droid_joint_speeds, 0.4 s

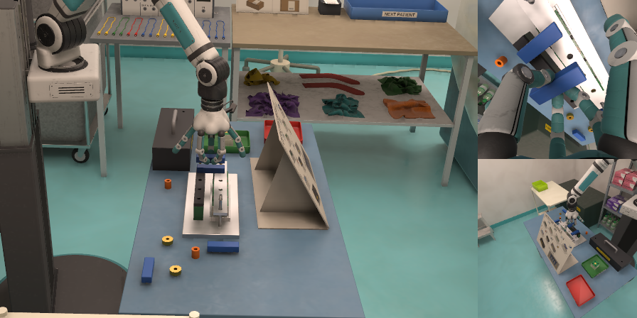R joints 41 35 104 0 41 59, 462 -343 960, 0 0 -100, -16 -99 0, 21, tips 0 -19 146, 88 -29 145, 10 15 146, -10 15 146, -99 -32 140. Torso joints 760. Base. Camera 204 -1991 1802, 18 87 -45, 98 -18 4

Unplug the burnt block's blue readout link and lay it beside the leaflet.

[-0.22, -0.50, 0.28, 0.00, 0.21, 0.22, 0.96, 0.000, -0.017, 0.010, 0.000, 0.000, 0.000, 0.010, 0.014, 0.011, -0.012, 0.014, 0.010, 0.000, 0.000, 0.000, 0.000, 0.000, 0.000, 0.000]
